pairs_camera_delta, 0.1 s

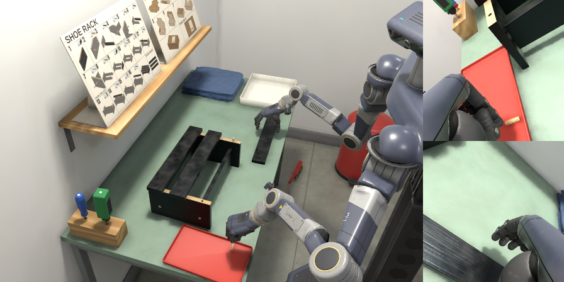R 266 -60 1751, 0 79 62, -95 -19 24, 81, tips 15 -1 124, 21 94 126, 4 94 126, -12 95 121, -27 96 107. L 88 324 1244, -1 79 62, 99 9 -10, 0, tips 21 -44 80, 18 -48 125, 6 -44 75, -10 -40 67, -22 -39 59. Base. Camera 1093, 0 -79 -62

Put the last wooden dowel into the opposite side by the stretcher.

R: position x=+0 y=+0 z=+0 grip=+1 thumb thumb_x=+0 thumb_y=+0 thumb_z=+0 index index_x=+0 index_y=+0 index_z=+0 middle middle_x=+0 middle_y=+0 middle_z=+0 ring ring_x=+0 ring_y=+0 ring_z=+0 little little_x=+0 little_y=+0 little_z=+0 | L: position x=+0 y=+0 z=+0 thumb thumb_x=-1 thumb_y=+1 thumb_z=+9 index index_x=-2 index_y=-10 index_z=+3 middle middle_x=+0 middle_y=+0 middle_z=+0 ring ring_x=+0 ring_y=+0 ring_z=+0 little little_x=+0 little_y=+0 little_z=+0 | base forward=+0 left=+0 turn_left=+0.0
